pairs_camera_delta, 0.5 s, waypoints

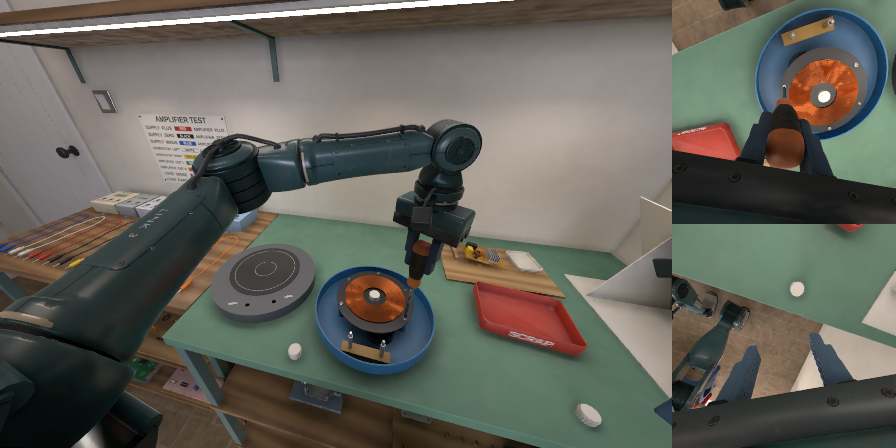R 410 207 259, 1 86 51, 95 -17 27, 56. L 155 71 416, 0 86 51, -69 -37 62, 29. Base. Camera 485, 0 -86 -51

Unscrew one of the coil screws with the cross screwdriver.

R: position x=+0 y=+0 z=+0 | L: position x=-4 y=+2 z=+2 rotation rx=+0.6 ry=-52.2 rz=-31.1 grip=-29 | base forward=+0 left=+0 turn_left=+0.0
